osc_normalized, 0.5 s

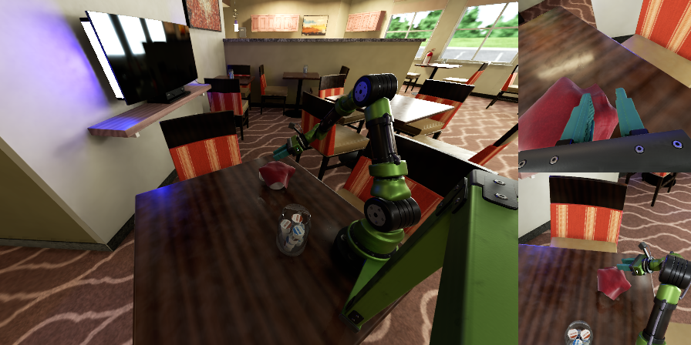R 474 -135 947, 63 52 -58, 64 -77 0, 32. Camera 40 437 1385, 55 -57 -61, -72 -69 0

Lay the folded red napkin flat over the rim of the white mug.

[-0.001, -0.046, 0.103, 0.000, 0.000, 0.000, 0.32]
